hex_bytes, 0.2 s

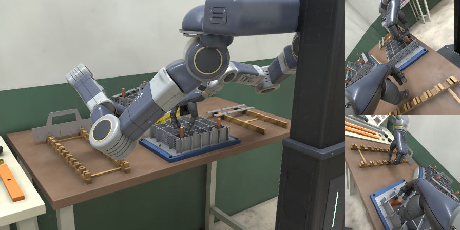R 38 402 1166, -8 100 -1, -90 -7 44, 27, tips 15 27 124, 25 70 126, 5 66 125, -10 42 59, -21 40 57. L -181 428 1145, 0 100 0, -82 0 -57, 19, tips 15 -30 124, 24 -64 125, 6 -64 125, -10 -41 66, -21 -39 59. Base. Camera 505, 0 30 95, 100 0 0

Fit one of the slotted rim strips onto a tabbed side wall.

6C48006E97FE7F7859A4C8008008007FD7E580B8008008008007F082E8037FF814800805801800800800CD9800800800800800800800800800800800800800800800800800800
